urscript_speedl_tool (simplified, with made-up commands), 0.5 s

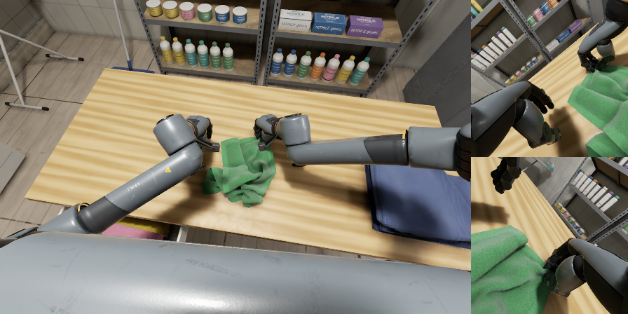R 95 665 428, -1 100 1, -39 -1 92, 2, tips 18 42 120, 25 60 124, 6 61 123, -14 58 121. L -99 599 373, 1 100 -1, -16 -1 -99, 40, tips 17 -19 123, 26 -75 125, 6 -75 125, -15 -76 121. Base. Head 5 62. Camera 1482, 0 88 47, 100 0 0

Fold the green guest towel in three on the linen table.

right: speedl(in_tool([0.001, -0.005, -0.002, 0.00, 0.00, 0.00]), a=5)
right: rq_move(255)
right: set_thumb([0.000, 0.008, -0.002])
right: set_index([0.000, -0.008, -0.002])
right: set_middle([0.000, -0.007, -0.002])
right: set_ring([0.001, -0.006, 0.000])
left: speedl(in_tool([0.000, 0.000, 0.000, 0.00, 0.00, 0.00]), a=5)
left: rq_move(150)
left: set_thumb([0.000, 0.000, 0.000])
left: set_index([0.000, 0.000, 0.000])
left: set_middle([0.000, 0.000, 0.000])
left: set_ring([0.000, 0.000, 0.000])
set_base([0.000, 0.000, 0.000])
set_head([0.00, 0.00])
